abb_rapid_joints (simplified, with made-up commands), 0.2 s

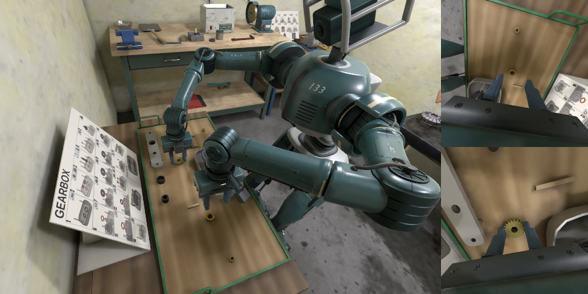R joints 90 24 -108 80 -87 72 -35, 521 -116 28, 0 0 -100, -100 0 0, 38. L joints 109 43 -109 97 -77 83 -38, 482 203 168, 0 0 -100, 100 0 0, 46. Torso joints 362. Base. Camera 622 505 676, -31 -67 -68, -93 36 7
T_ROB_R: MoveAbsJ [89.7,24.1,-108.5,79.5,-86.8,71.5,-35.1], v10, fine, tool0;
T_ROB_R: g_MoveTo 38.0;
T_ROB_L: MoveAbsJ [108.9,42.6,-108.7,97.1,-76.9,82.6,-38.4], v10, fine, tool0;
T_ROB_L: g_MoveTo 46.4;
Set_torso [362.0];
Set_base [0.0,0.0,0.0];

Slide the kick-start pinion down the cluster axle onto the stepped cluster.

T_ROB_R: MoveAbsJ [92.0,24.7,-107.5,81.1,-85.6,73.7,-34.5], v150, fine, tool0;
T_ROB_R: g_MoveTo 28.1;
Set_base [-0.1,0.1,0.0];
